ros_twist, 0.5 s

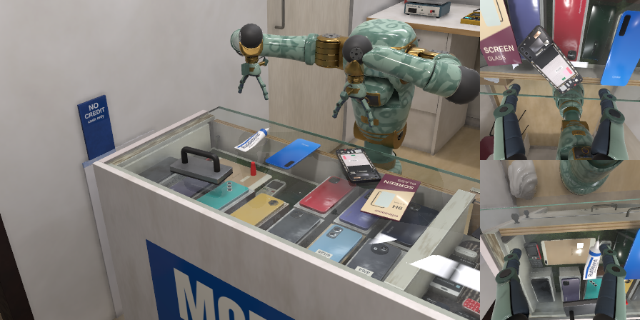R 337 -258 97, 0 0 -100, 0 100 0, 83, tips 0 -50 96, 0 49 97. L 402 103 128, 0 0 -100, 0 -100 0, 83, tips 0 50 96, 0 -49 97. Camera 1450 636 652, -67 -57 -48, -63 77 -4

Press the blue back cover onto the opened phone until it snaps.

right_twist: {linear: {x: -0.002, y: 0.000, z: -0.046}, angular: {x: 0.00, y: 0.00, z: 0.00}}
right_gripper: {position: 0.083}
right_thumb: {thumb_x: 0.000, thumb_y: 0.000, thumb_z: 0.000}
right_index: {index_x: 0.000, index_y: 0.000, index_z: 0.000}
left_twist: {linear: {x: -0.001, y: 0.000, z: -0.045}, angular: {x: 0.00, y: 0.00, z: 0.00}}
left_gripper: {position: 0.083}
left_thumb: {thumb_x: 0.000, thumb_y: 0.000, thumb_z: 0.000}
left_index: {index_x: 0.000, index_y: 0.000, index_z: 0.000}
